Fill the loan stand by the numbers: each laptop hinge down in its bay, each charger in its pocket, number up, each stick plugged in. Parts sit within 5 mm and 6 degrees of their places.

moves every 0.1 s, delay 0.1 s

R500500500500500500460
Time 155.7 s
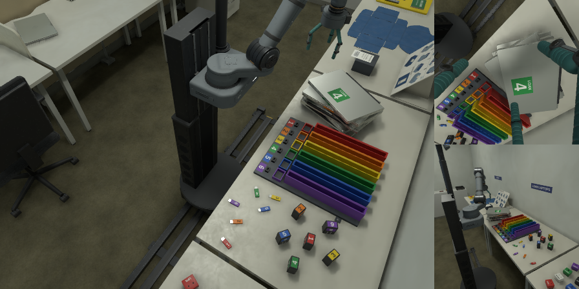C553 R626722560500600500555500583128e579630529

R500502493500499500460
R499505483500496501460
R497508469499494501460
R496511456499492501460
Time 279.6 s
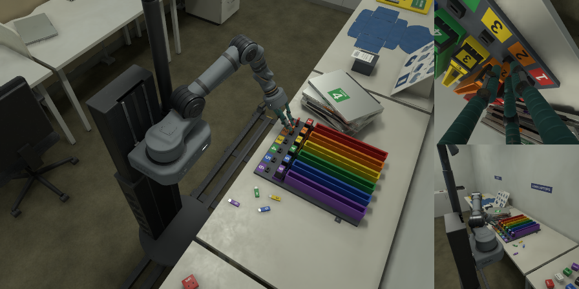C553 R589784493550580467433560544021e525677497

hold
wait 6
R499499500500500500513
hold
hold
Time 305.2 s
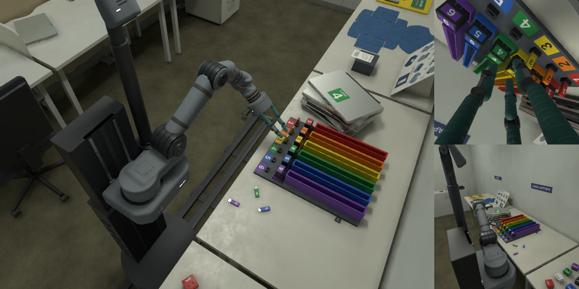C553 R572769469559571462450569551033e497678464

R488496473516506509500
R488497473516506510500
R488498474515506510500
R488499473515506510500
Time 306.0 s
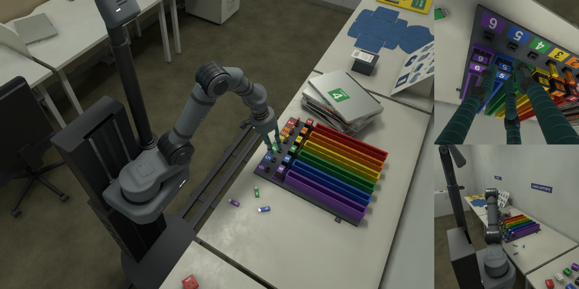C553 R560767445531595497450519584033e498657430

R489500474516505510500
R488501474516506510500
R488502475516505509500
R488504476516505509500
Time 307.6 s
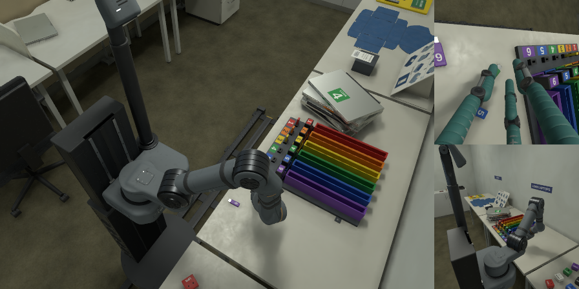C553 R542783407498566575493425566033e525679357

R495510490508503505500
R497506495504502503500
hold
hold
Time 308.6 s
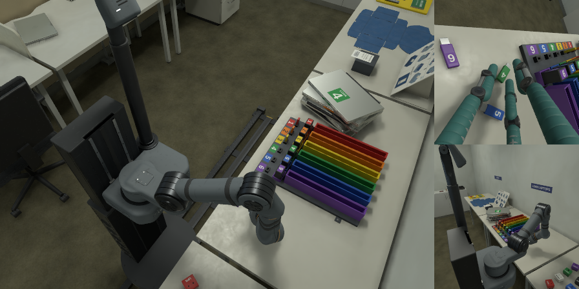C553 R541786405497560580499420560033e527685351

hold
R504506504500499500500
R508512509500497499500
R508515509
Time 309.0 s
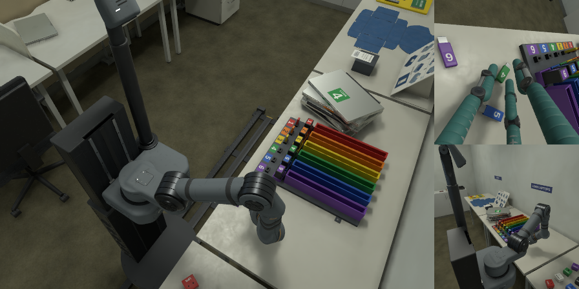C553 R543790407495560580496420560033e529688353

R505515505500499500500
R502510501
hold
R500503500
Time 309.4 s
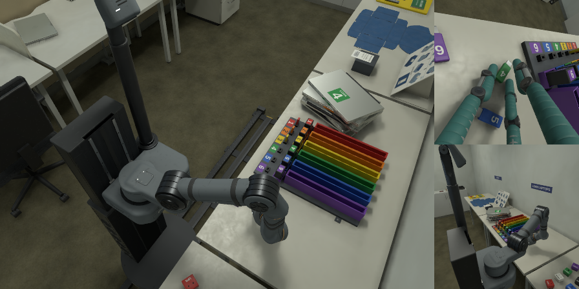C553 R543792408495559580496420559033e531692353

hold
R500503500499500500467
hold
hold
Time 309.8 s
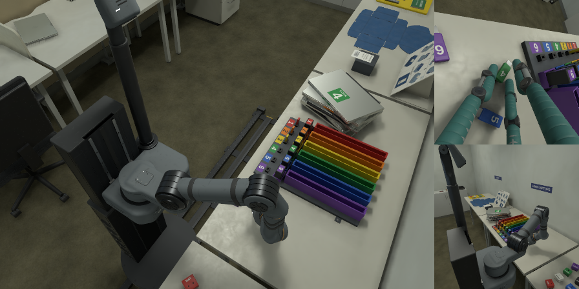C553 R544793408495560580496420560026e531692354

hold
hold
hold
hold
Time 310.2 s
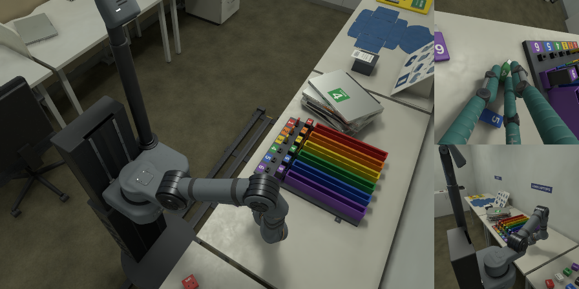C553 R543793408495560580496420560021e531692354

hold
hold
hold
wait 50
R501490501499499499500
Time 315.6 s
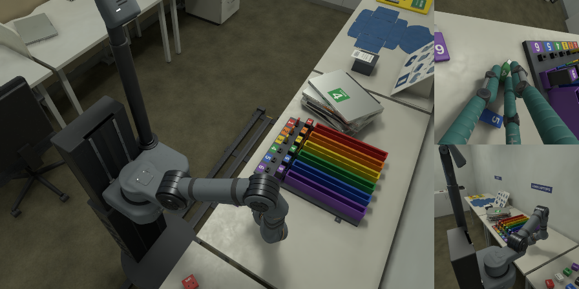C553 R543793408495560580496420560021e531692354

R502480504497499498500
R503478510493496496500
R506481516489494494500
R508485519486493492500
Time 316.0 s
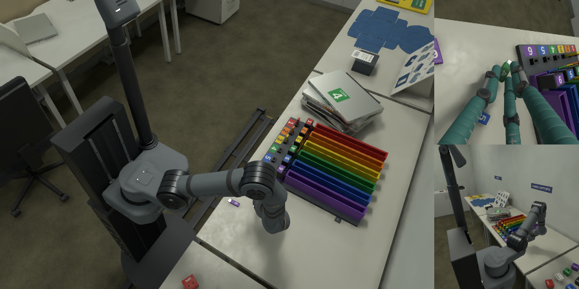C553 R545785412495568573488427567021e527679362

R509487521485492491500
R509489521486492491500
R509490520486492492500
R509491520485493492500
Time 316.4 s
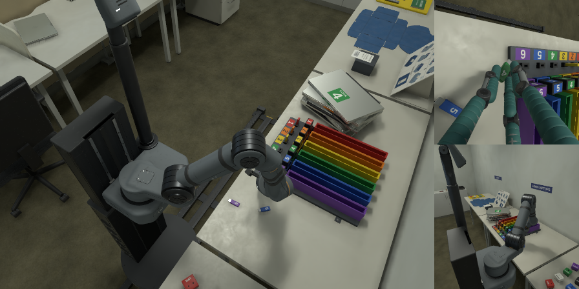C553 R549780420497583556471446579021e520668379

R509492521485493491500
R509493521485492491500
R510494521485492491500
R511496521485493491500
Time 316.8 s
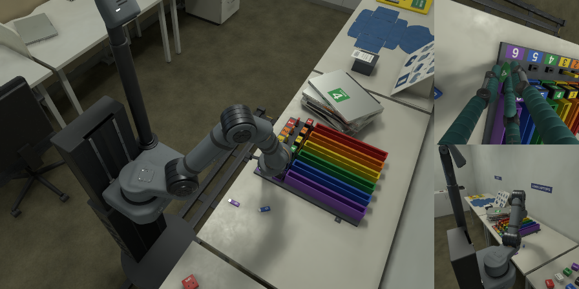C553 R554776431505594533454473585021e514662395

R511497522485493491500
R510498522485493491500
R510499522485493491500
R511500522485493491500
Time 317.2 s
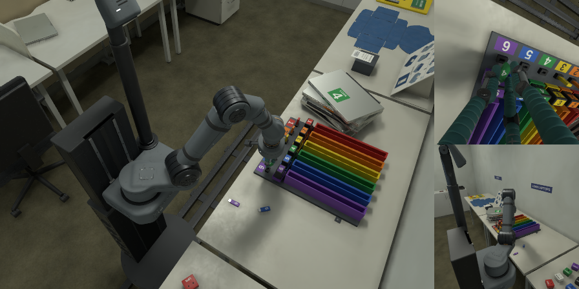C553 R558775440515598513443498582021e510660412

R511500522485493491500
R511501522485493491500
R511501522485493491500
R511500522484493491500
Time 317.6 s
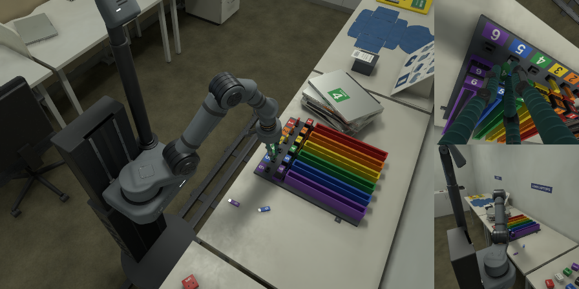C553 R563775449525597496435520574021e507663430

R511500521484493491500
R511500521484493490500
R511500521485493490500
R511501522485492490500
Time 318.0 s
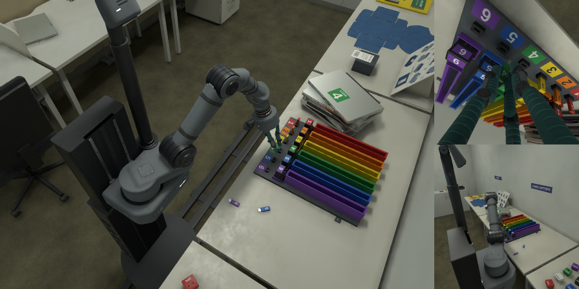C553 R567775459540589479432544559021e505670446

R510504521485493491500
R508509515489495493500
R505513509493497496500
R502510502496498498500
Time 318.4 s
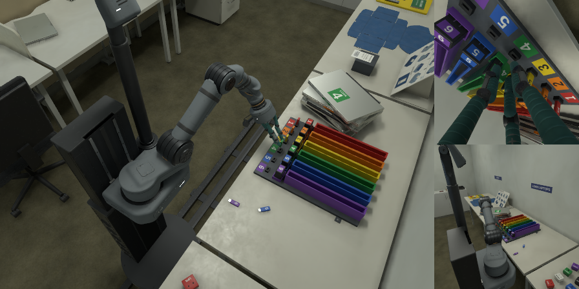C553 R571778467550580469433559545021e504679458

hold
R500500499500500500500
R500500499
hold
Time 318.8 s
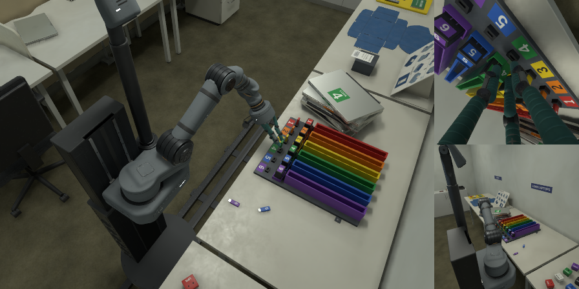C553 R571779467551580468433560544021e504680459

hold
hold
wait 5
R500504500
R501508500500500501500
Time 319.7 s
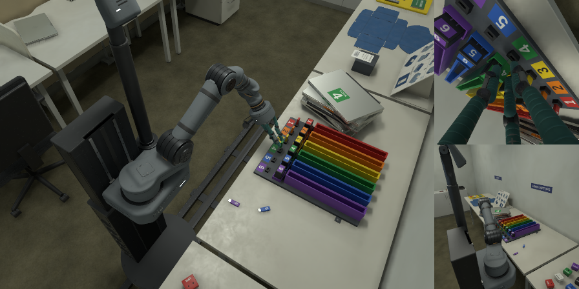C553 R571780467551580468433560544021e504680459

R501510500
R500509499
hold
hold
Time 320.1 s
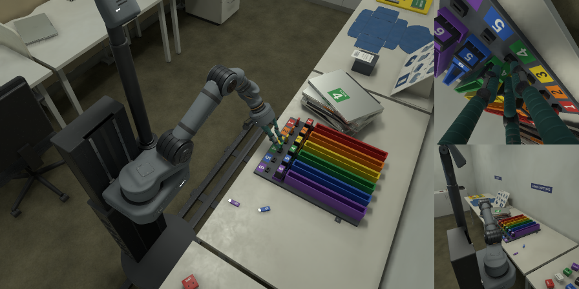C553 R571782467551580468433560544021e505682460

hold
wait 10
R500506499
R501509499
R502511499
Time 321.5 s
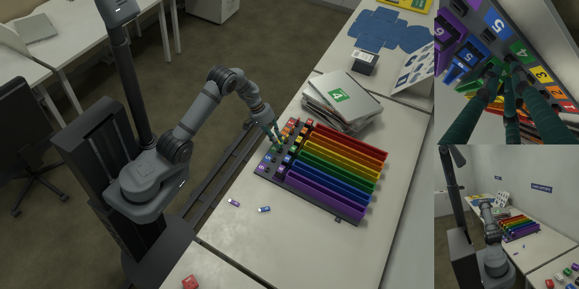C553 R571783467551580468433561544021e505683460

R502513498
hold
hold
hold
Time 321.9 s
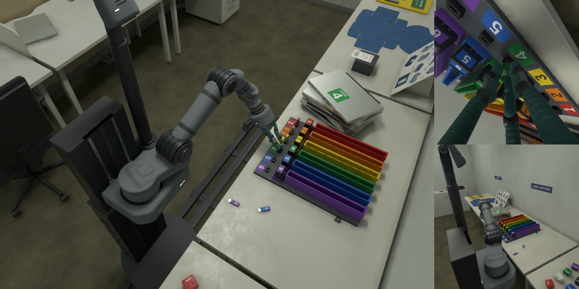C553 R571784467552579467434561543021e506684461

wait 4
R501506499
R500503499
R500501499
R500499499
hold
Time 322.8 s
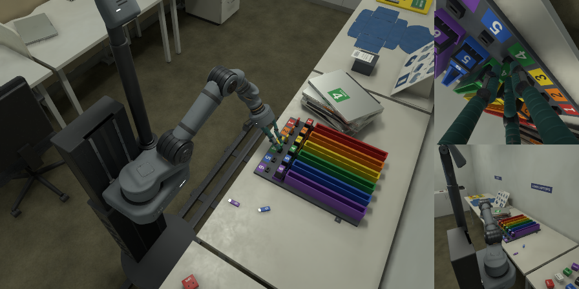C553 R571784467551580468433560544021e506683460

hold
R499499500
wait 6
R499499500500500500513
hold
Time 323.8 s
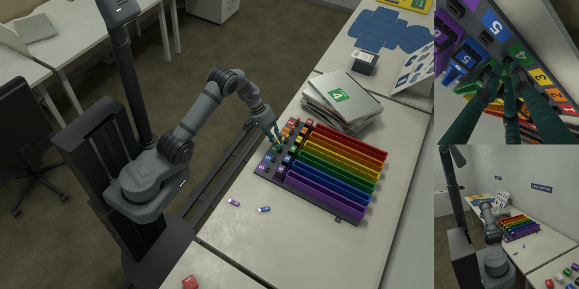C553 R571784467550580468433560544021e506683460

hold
R500500500
hold
hold
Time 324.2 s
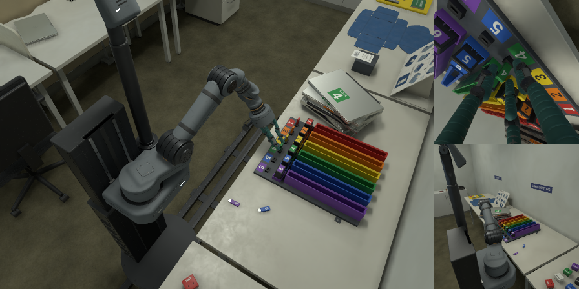C553 R571784467550580468433560544034e505683460

R500498500
R498487500
R495476499500500501500
R493472491501497506500
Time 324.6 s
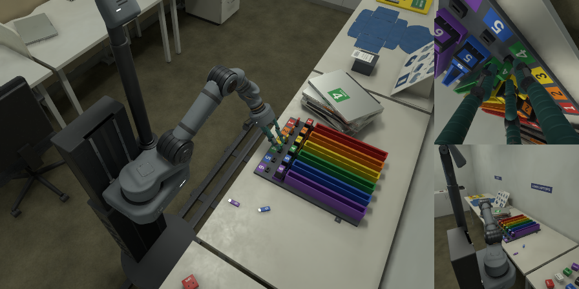C553 R570779467550580468433559544034e504679458

R492474480501495510500
R494482469502493514500
R494489465503492517500
R494493462503491518500
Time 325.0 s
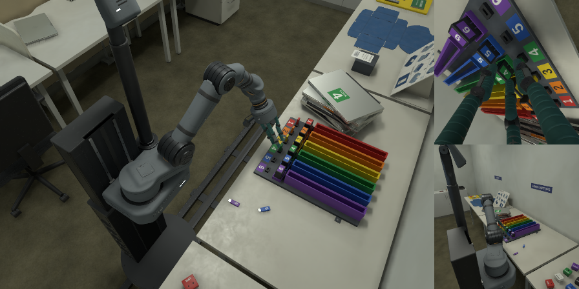C553 R567770455537590475419544538034e504668444

R493495461502491518500
R492497461502491517500
R493498461503491517500
R493499461503491518500
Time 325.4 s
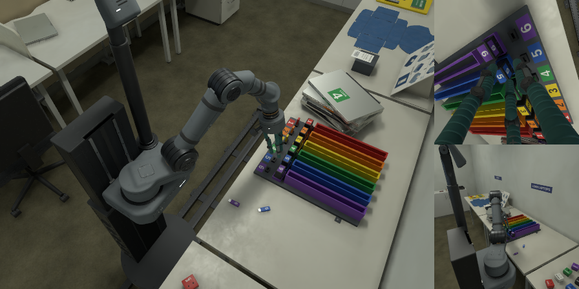C553 R564768441519596482407524528034e509664428

R493500461503491518500
R492501462503491518500
R492503462503491518500
R493506463503491517500
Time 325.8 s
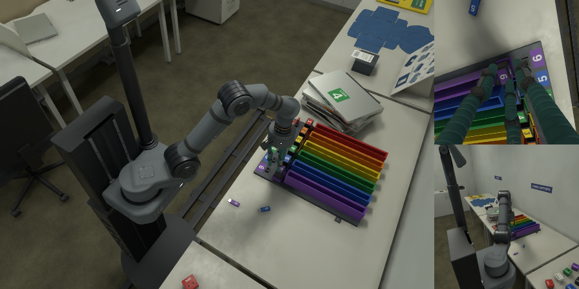C553 R561768424495599488401497516034e518667415

R493508464503491517500
R493511465502491517500
R493514466502491517500
R493517467503491517500
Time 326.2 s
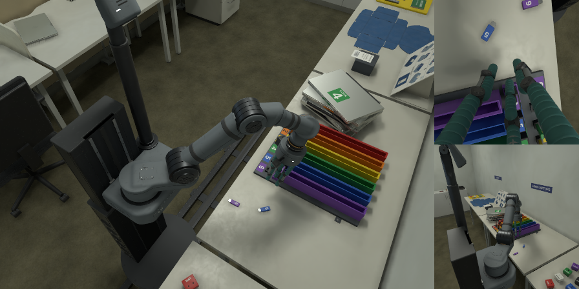C553 R558772409471595489404471502034e529677405

R494520469503491516500
R494522470503491516500
R494523472502491516500
R495519478502493513500
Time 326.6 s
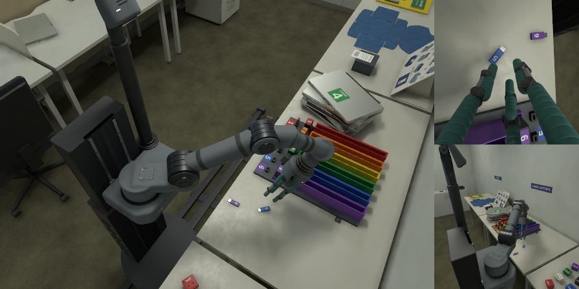C553 R555781395450586489415448488034e540696398

R497514485501495509500
R498507493
R499502499500499501500
hold
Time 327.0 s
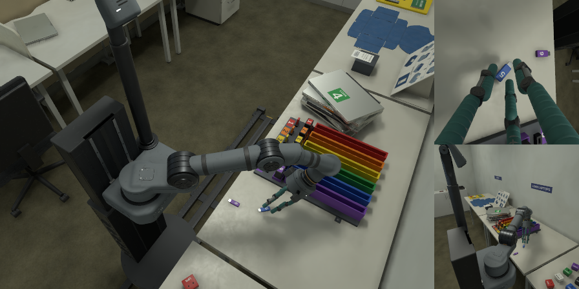C553 R553786390441579487423439482034e542706396

hold
R498507503500501499500
R496514505500502499500
R496517505
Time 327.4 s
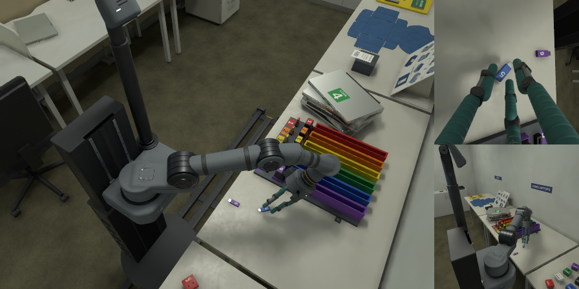C553 R553789391441580487422440483034e542706396

R498517503500502500500
R499510502
R500503500500500499500
hold
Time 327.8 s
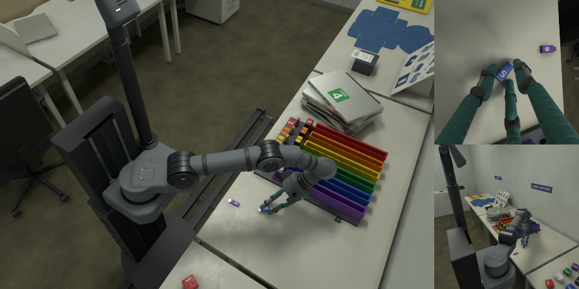C553 R552793392441580488422440484034e543708397

hold
R500503500500500500466
hold
hold
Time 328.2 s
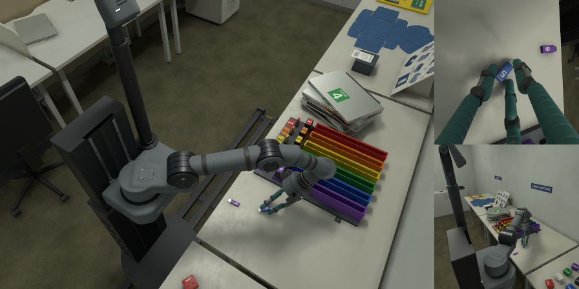C553 R552793392442580488421440484030e543707397

R500502499
hold
hold
hold
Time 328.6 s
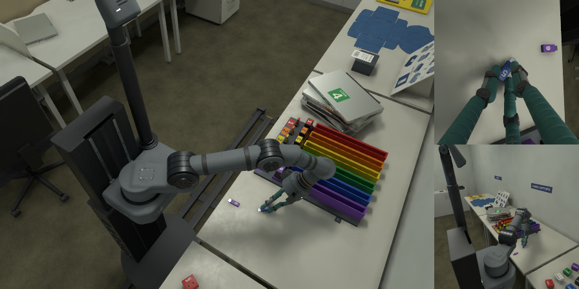C553 R552793392442580488421440484022e543707397

hold
hold
hold
hold
hold
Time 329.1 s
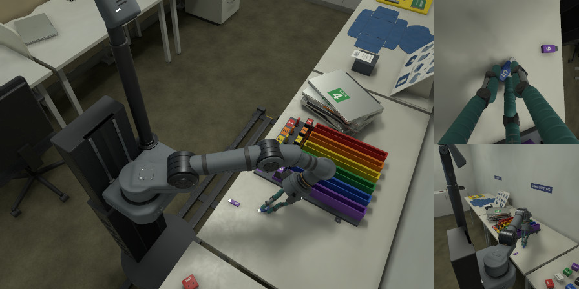C553 R552793392441580488421440484021e543707397

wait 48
R500489501
R501477502499501497500
R502470507498503492500
R501469512498506487500
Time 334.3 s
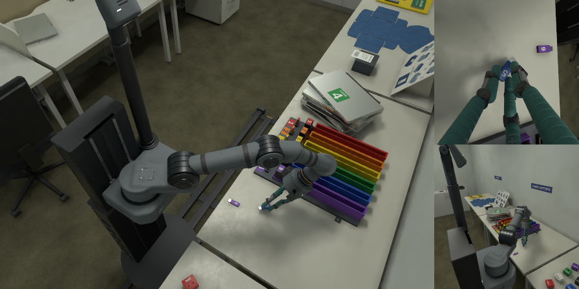C553 R553784394448585488416447488021e540697397

R502470514498507484500
R502472515497507483500e469449511
R502475516497507484500e468457514
R503477518497506484500e468463513
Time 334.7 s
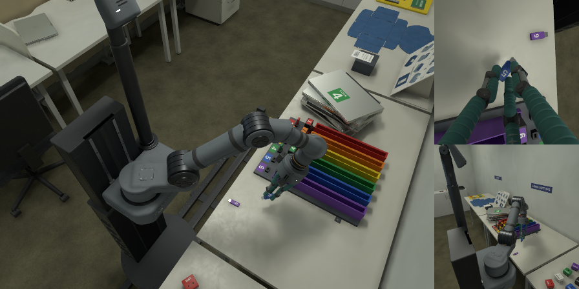C553 R554773400468594489406467498021e527674401

R504479519497506484500
R504483520497507484500
R504485522497507484500
R504487524497507484500
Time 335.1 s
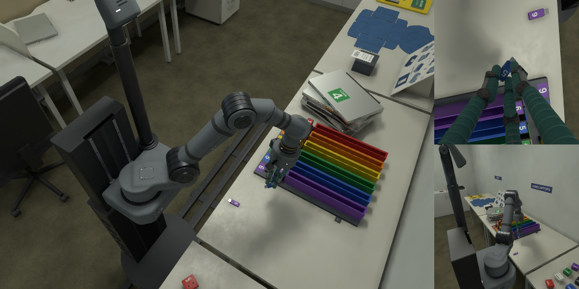C553 R555765408491599487401492508021e513662407

R504490526497507483500
R504493526497506483500
R505496528497506483500
R505498530497507483500
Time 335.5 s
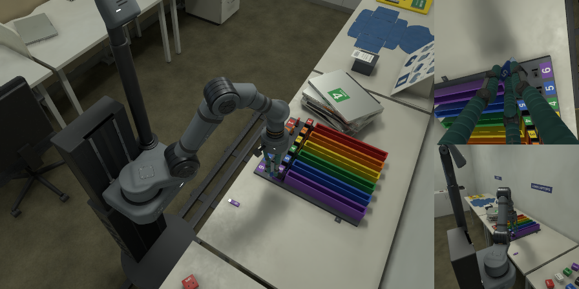C553 R558762422518597481404522519021e501656416

R505499530497507483500
R505501530497507483500
R504503529497508483500
R504505529497508483500
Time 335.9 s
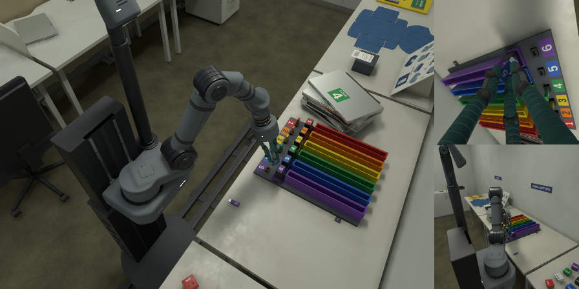C553 R559762433537590475413543526021e495656429

R504507527497507483500
R504510526497507482500
R504513524498507482500
R504516524498507482500
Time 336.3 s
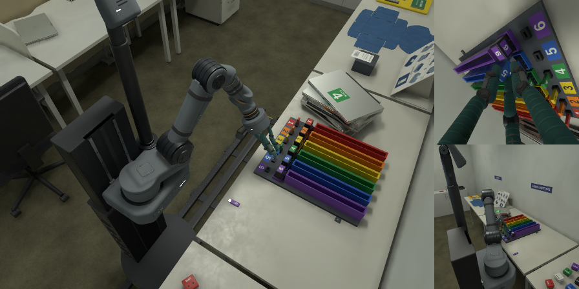C553 R561768446557575466432566532021e495662445

R504521522497507483500
R504524519497506484500
R503524512498504488500
R501521506499503492500
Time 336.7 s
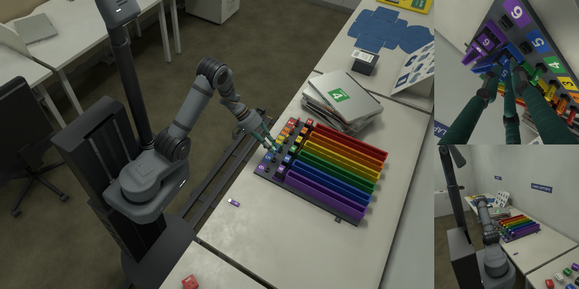C553 R563776453567561459449579534021e497678464

R500512501
hold
R500500499
hold
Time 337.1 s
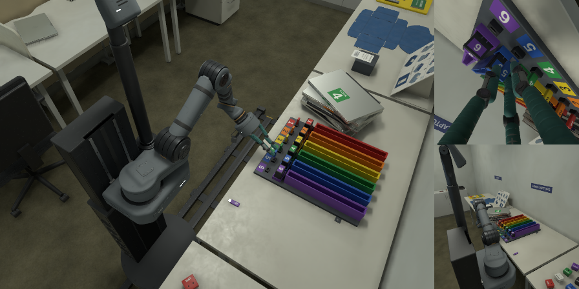C553 R563779453569559458451580534021e497681466

hold
hold
hold
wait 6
R500505499
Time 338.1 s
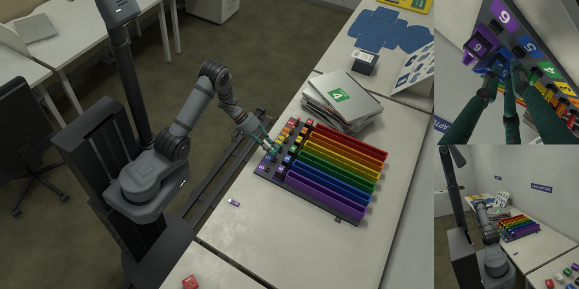C553 R563780453568559458451580534021e498681466

R500510499
R501510500501501500500
R500509500
hold
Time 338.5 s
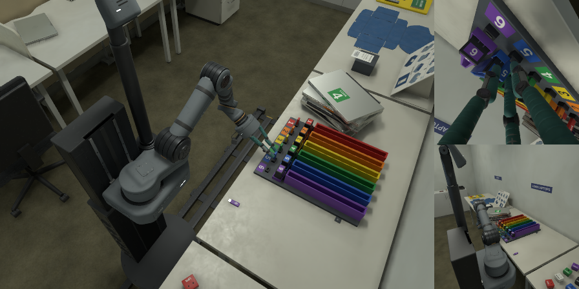C553 R563783453568559457452581535021e499685468

R500503500500499501500
hold
hold
hold
R500502500
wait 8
R500505499
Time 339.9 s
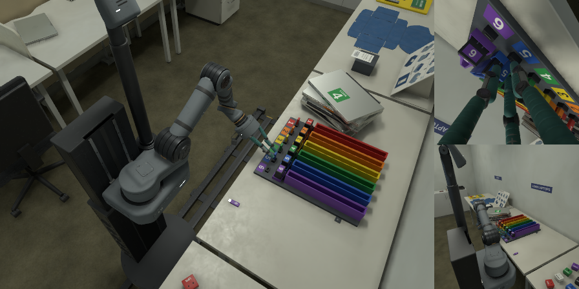C553 R563783453569559458452581535021e499685468

R501508499
R501511499
R502513498
hold
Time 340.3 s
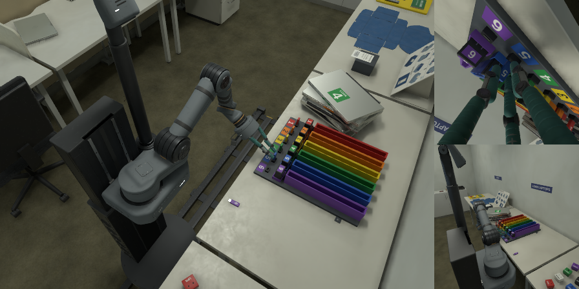C553 R563785453569558457453581534021e499687469

hold
R502508499
hold
hold
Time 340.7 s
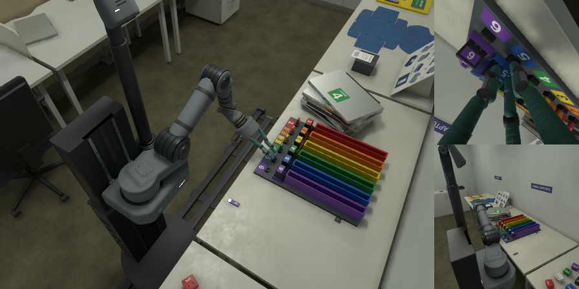C553 R563785453569558457453581534021e499687469

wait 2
R501506499
R500504500
R500501500
R500499500
hold
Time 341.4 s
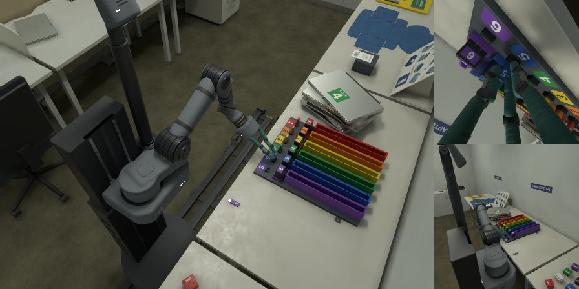C553 R563785453569559458452581534021e499686468

hold
hold
hold
R499499500
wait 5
R499499500500500500513
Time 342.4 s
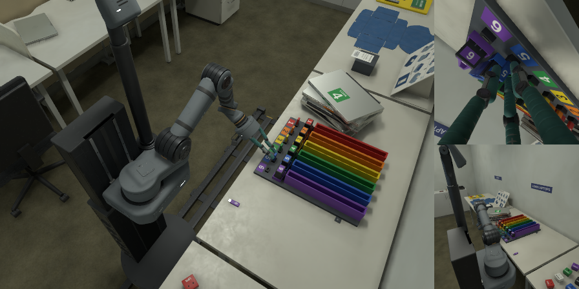C553 R563785453568560458451580535021e499686468

hold
hold
hold
hold
